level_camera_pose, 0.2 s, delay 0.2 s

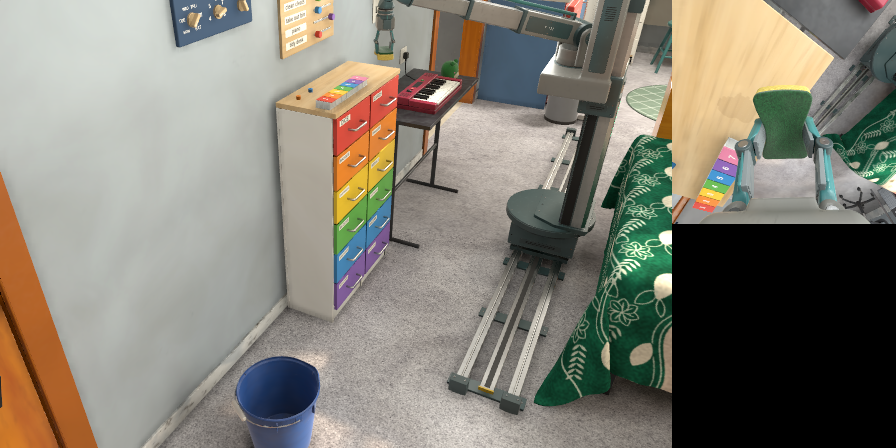R 196 645 2359, 0 100 0, 99 0 12, 45. Base. Camera 1740, 0 53 85, 100 0 0
R549661840500600500599500512045 B500500500

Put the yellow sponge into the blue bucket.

R549661840500600500599500512043 B500508501
